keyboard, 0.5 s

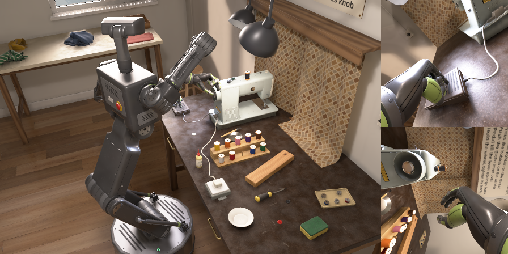R 72 895 1609, 66 63 -41, 69 -30 66, 29, tips 15 25 124, 24 69 125, 6 68 125, -10 40 66, -21 39 59. L -144 1171 1922, 33 93 16, -84 37 -40, 0, tips 21 -44 81, 17 -51 125, 6 -43 74, -10 -40 66, -22 -38 60. Base. Camera 1214, -4 57 82, 100 6 0

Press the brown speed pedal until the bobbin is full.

-
